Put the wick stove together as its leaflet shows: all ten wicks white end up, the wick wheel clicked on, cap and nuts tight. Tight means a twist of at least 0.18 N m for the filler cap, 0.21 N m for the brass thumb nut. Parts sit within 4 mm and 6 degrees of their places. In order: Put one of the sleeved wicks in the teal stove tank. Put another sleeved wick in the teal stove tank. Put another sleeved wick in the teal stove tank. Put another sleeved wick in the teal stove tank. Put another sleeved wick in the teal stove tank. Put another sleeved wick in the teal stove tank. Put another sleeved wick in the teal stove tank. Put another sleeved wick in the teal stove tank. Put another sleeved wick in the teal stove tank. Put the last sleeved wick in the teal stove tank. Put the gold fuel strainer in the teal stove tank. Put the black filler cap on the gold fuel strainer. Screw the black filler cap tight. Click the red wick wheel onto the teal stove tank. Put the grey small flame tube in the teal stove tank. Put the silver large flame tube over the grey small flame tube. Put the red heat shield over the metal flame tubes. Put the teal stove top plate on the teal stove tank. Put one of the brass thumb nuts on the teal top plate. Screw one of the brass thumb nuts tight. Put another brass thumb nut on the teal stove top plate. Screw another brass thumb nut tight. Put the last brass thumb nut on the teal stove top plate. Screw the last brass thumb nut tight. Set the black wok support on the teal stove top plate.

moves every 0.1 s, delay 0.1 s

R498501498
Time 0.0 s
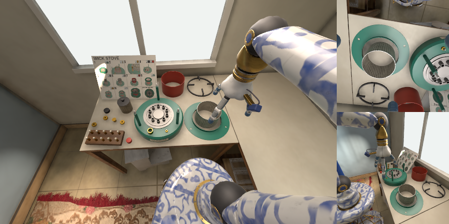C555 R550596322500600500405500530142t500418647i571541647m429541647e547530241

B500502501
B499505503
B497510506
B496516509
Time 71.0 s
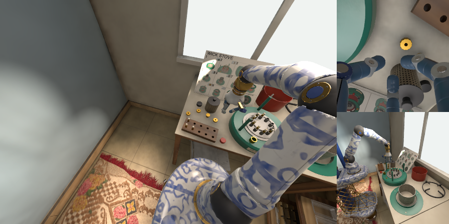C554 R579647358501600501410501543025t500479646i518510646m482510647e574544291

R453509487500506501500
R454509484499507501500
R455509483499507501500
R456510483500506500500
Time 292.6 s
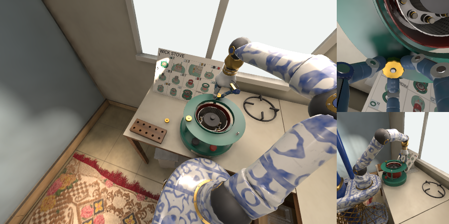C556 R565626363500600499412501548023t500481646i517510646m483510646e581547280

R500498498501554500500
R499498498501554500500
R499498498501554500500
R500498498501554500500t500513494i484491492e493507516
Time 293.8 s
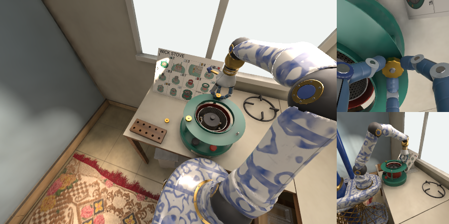C556 R565626363500600500599501512023t500480646i517510646m483510646e563539280

R499497499501531500500
R499497499500510500500
hold
hold
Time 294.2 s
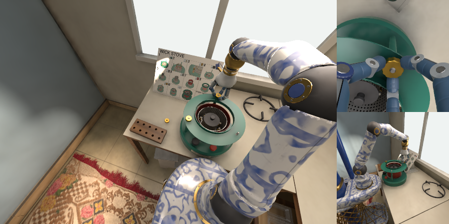C556 R565626363499600499596500474023t500481646i517510646m483510646e561539280

R499501497500500500500m515489491
hold
hold
hold
R499498499500497500500t500511495i488491494m512491493
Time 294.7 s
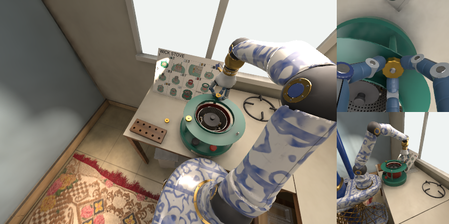C556 R565627363500600499596500473023t500481646i517510646m483510646e561539280

R499496499501493500500t500505498i495496497m505496497
R499495499501481500500t500499500i501500500m500501500
R499494499500468500500t500499500m500501500
R500493498500457500500t500498500i502500500m499501500
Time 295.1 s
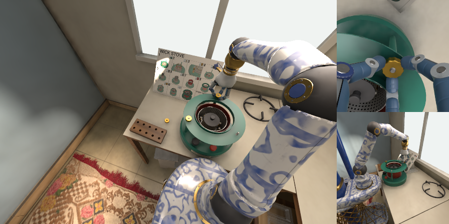C556 R564625363500600500600500494026t500480646i518512647m481510647e562539280

R500495498500449500500t500498500i502501500m499501500
R500498498499446500500t500497500i503502500m498502500e520516517
R500500498499446500500t500497500i503502500m498502500
R500501498499446501500m498501500
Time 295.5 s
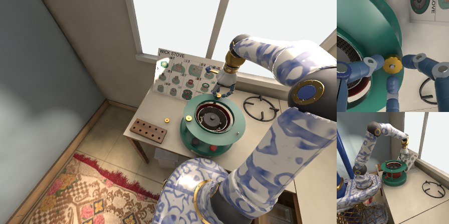C556 R565624364500600500575500566030t500477646i520512647m480511647e567540279

R499501497500445501500t500498500
R500500498500445500500e522518517
R500499498500446500500m499501500
R500500498499446501500
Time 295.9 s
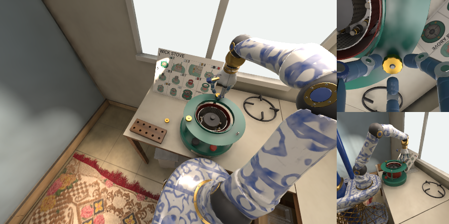C556 R565624364500600500500500600034t500475646i522513647m478512647e573542279

R499500498499445500500
R499500498500445500500
R500500498500446500500e523523518
R500500498500446500500
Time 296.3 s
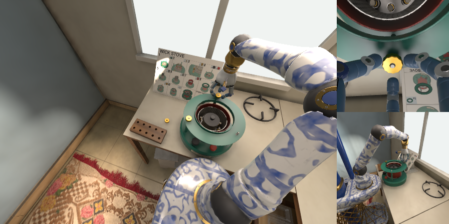C556 R565624363501600500432501574035t500474646i522513647m478513647e577544279

R500501498499446501500
R499500497499445500500
R500500498500445500500e519525519
R500502498500446501500
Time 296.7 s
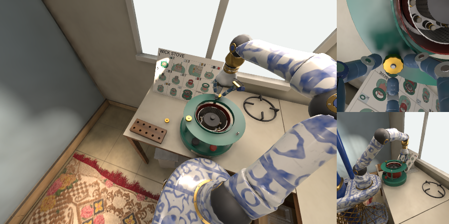C556 R565624363501600500401501488035t500474646i522513647m478513647e587551281

R500503498500446500500
R499504498500446500500e516528521
R499505498500450500500e515529521
R500504498500470500500
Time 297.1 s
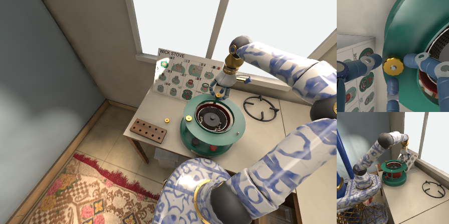C556 R565625363500600500435500424035t500474646i522513647m478513647e592556282

R499501498500490500500
R499500498
hold
Rt500502500i498498500m503498500
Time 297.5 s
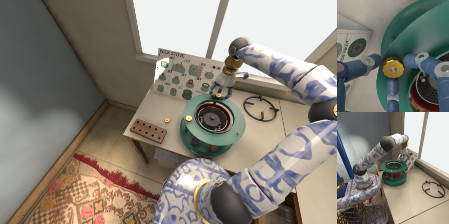C556 R565626363500600500458500409035t500474646i522513647m478513647e594559283

R499499498500502500500t500505500i496497500m504497500
R499500498500504500500i496497500m504497500
R500500498t500505500i495497500m505497500
R500499498501505501500t500505500i499500500m505498500
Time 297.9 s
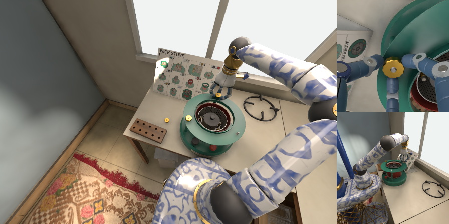C556 R564626363500600500455500411028t500478646i519511647m481511647e594558283

R500500498501517500500t500501499i498499499m502499499
R500500498501531500500t500509495i486493493m513493493
R500500498501545500500t500518490i475486485m523486485
R500499498501554500500t500519490i474487484m523486485e488499513
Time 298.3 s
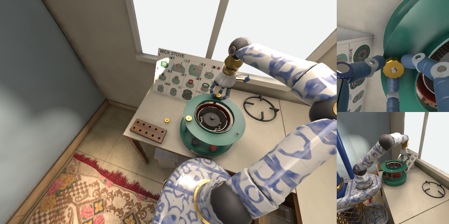C556 R565626363500600500433500425025t500480646i519510647m483510647e592556282

R500498498501557500500t500520490i473485482m525485483
R500498498501558500500t500522488i470484480m527485481
R499498498501557500500t500523487i469483478m529484479
R499498498501557500500e488502515
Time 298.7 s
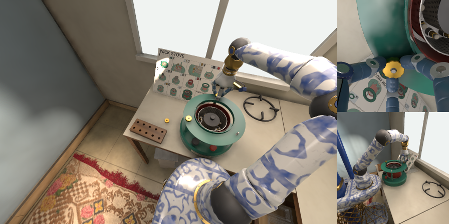C556 R565626363501600500401501514022t500481645i517510646m484509646e583548280

R499498498501558500500
R499498498501558500500
R499498498501558500500
R499497498501557500500e492505516
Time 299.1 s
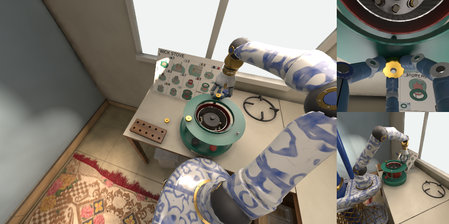C556 R565626363500600499440501580021t500481645i517509646m484508646e577545280

R499497499501557500500
R499497499501557500500
R499497499501557499500
R499497499501558499500e495508517
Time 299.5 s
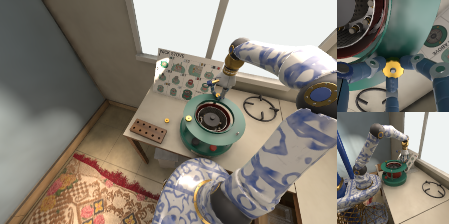C556 R565627363500600499524501597021t500481646i517509646m483508646e570542280

R499497499501558500500i471483479m530486480
R499497499501555500500
R499497499501542499500
R500497499501529499500
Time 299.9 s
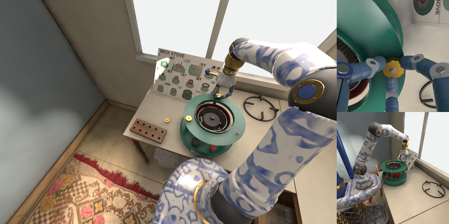C556 R565626363499600499593501536021t500481645i517510646m483508646e564540280

R500497499501523500500
R500497499501522500500
R500497499501522500500
R500497499500522500500
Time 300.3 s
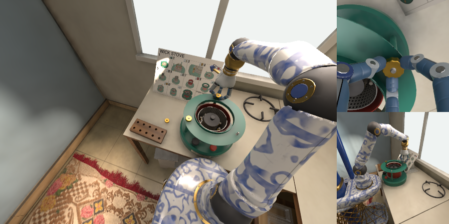C556 R565627363499600500600501499021t500481645i517509646m483508646e561539280

R500497499500522500500
R500497499501522499500
R500497499501522499500e506511517
R500497499500522500500
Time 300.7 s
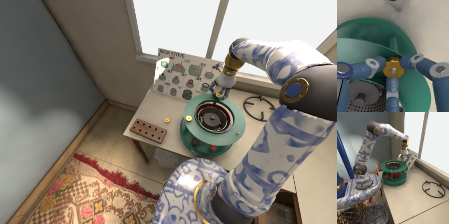C556 R565627363500600500594500465021t500481645i517509646m484509646e560539280

R501497499500522500500
R500497499501522500500
R501497499501522500500
R501497499500522499500i468485478m528482479
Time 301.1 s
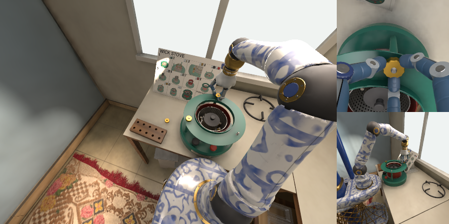C556 R564626363499600500576501435022t500481645i519507646m486512646e559538280

R500497498500522499500i468488479m527480479
R500497498501523500500t500521488m526478478
R500497498500523500500i467492479m525475478
R500497498500522500500
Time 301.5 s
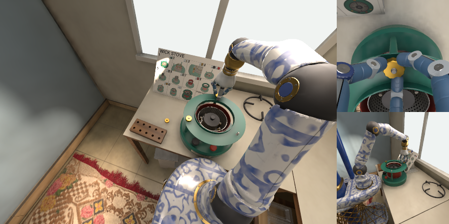C556 R564626363499600500549501413021t500483645i519503646m488515646e557538280

R500497498500522500500i465495479m523472478
R500497497500521499500
R500497497500513499500i464497479m522470478
Rt501521489i464498479m521469478
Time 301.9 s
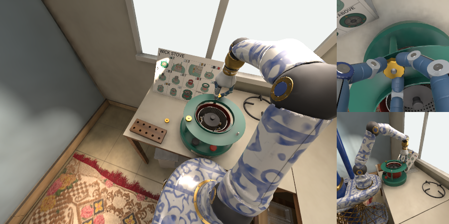C556 R565626363500600500521500402021t500483645i519502645m488516646e555538280

Rt501521489i463499478m521468477
R500501497500500500500
Rt501521489i463501479m520467477
hold
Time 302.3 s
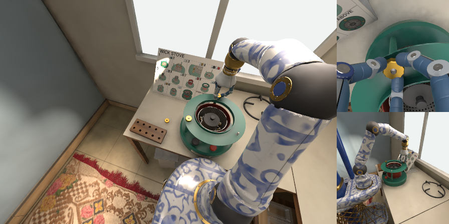C556 R565627364500600500520500402021t500483645i518502645m487515646e555538281

R499500497t501521489i463502479m520466477
Rt501521488i463503478m520465476
Rt501520489i463502479m520467476
Rt501510495i481497491m514485490
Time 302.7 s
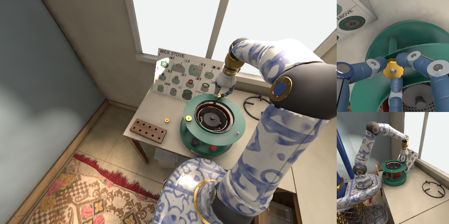C556 R565627363500600500520500402021t500482645i518503645m486514646e555538280

R499499497t500500501i500499500m501501500
Rt500499500i501500500m500501500
Rt500499500i501502500m498501500
R499496498t500499499i501502500m498500500
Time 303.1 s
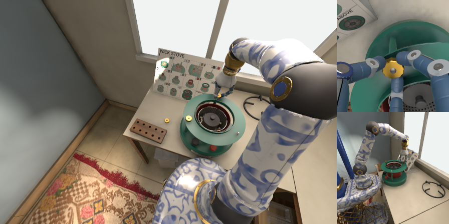C556 R565626363500600500520500402025t500480646i521502646m486516646e555538280

R499489498t500498499i501503499m497501499
R493483497500498500500t500493500i504507500m493500500
R482480495500494500500i504508500m493499500
R467484493500486500500t500495501i502507501m494498501
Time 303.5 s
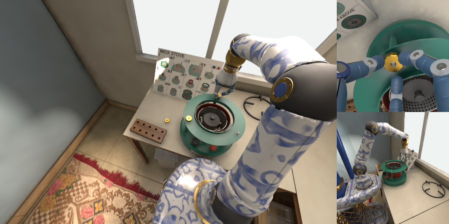C556 R562621363500600500522500402032t500476645i523507646m482516646e553537278

R454490491500476500500m496498501
R445497490500469500500i500502500m498499500
R440501490500466500500
R439505489500465500500i500501500
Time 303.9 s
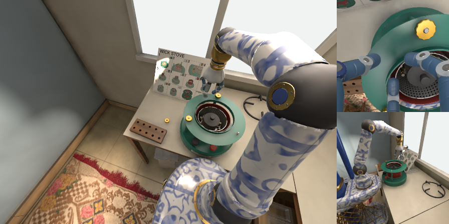C556 R541617359501600500558500418038t500472646i524513646m477514647e548535275

R439509489500464501500
R441516489499464501500
R444524490499465501500e496516532
R450534491500464501500e497518536
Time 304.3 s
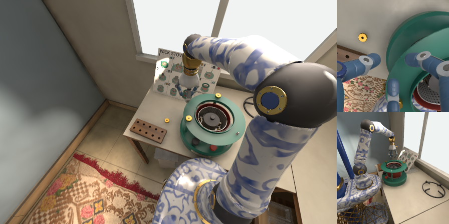C556 R515623355501600500592499461039t500472646i524513646m477514646e543536279

R458544492500464501500e496521539
R467551494500465501500e496525541
R477555495500466501500e498528541
R487553497501469501500e501529539
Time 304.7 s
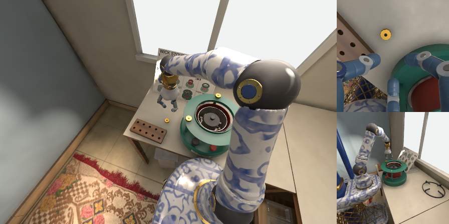C556 R498642352500600499599500515039t500472646i524513646m477514646e540543291

R493548498501473501500e503529536
R498540498501482500500e503526530
R500532498501492500500
R500523498500497501500
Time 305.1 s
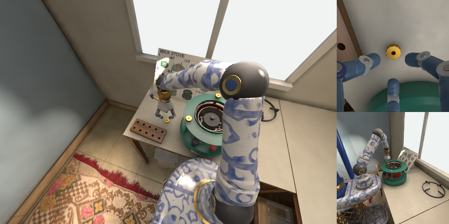C556 R495662351500600500588500548039t500472646i524513646m477514646e539551300

R500515499
R500509499501500500500
hold
hold
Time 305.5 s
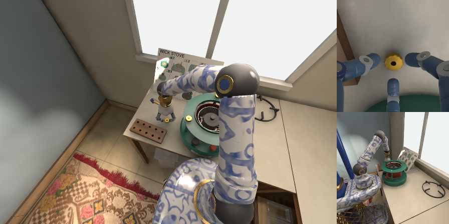C556 R495668351500600500587500550039t500472646i524513646m477514646e539553302

hold
hold
R501501498
R503504498
R503508498
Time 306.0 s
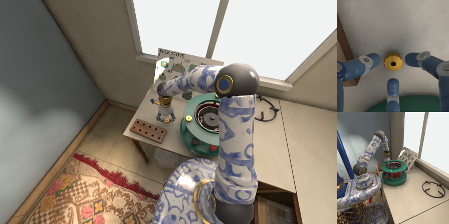C556 R495668351500600500587500549039t500472646i524513646m477514646e539553302

R501512498
R500511498
R500508498
R500505498
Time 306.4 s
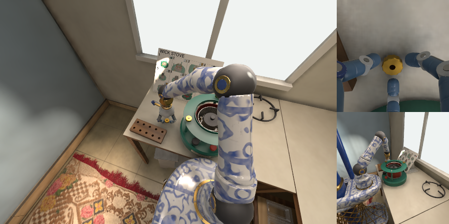C556 R496672351500600500587500549039t500472646i524513646m477514646e538554303

hold
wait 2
Rt500504500i496498500m503497500
R500502499
Rt500504500i496498500m504497500
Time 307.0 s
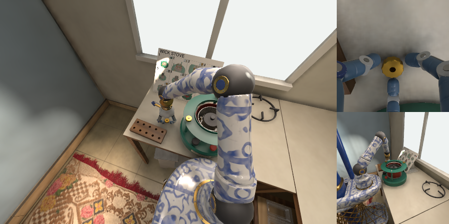C556 R496673351500600500587500549036t500474646i523513646m478513646e538555304

Rt500504500i496498500m504498500
R499500498t500504500i496498500m504498500
Rt500504500i496498500m504498500
Rt500499500i499500500m504498500
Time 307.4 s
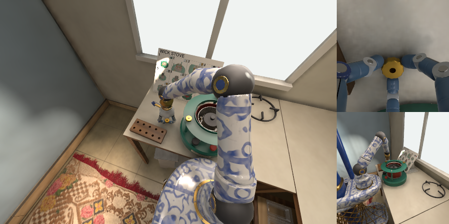C556 R496673351500600500587500549027t500478646i519511647m482511646e538555304

Rt500502499i497498498m503498499
Rt500507497i490494495m509495495
R499500499t500510496i487492494m511494494
R500493499
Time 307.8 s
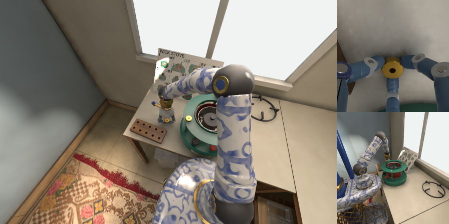C556 R496673351500600500587500549024t500479646i518510646m483509646e538555304

R500485498500499500500i489494495
R500477498500494500500
R499471499500488500500t500509496i488494494m511494494
R499466498500479500500t500511495i487493493m512493493
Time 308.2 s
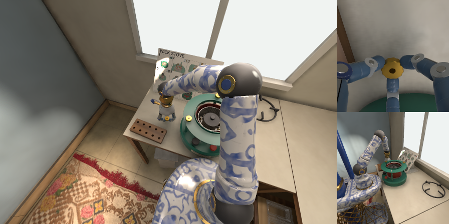C556 R496664351500600500582500557024t500479646i518510646m483509646e540550300

R500462498499471500500t500512495i485492492m514492492e518500501
R501459498499466499500t500512495i484491492m515491492e519501502
R502457498499464499500e517501500
R504456496499463500500e517500498
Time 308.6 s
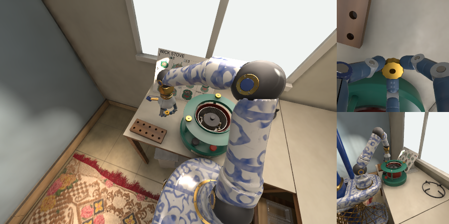C556 R496648351500600500550500586023t500480646i517510646m483509646e545547295

R508457494499462500500e518500497
R513460492499462500500e519499496
R517462489499463500500e521499494
R523465486499463500500e523498491
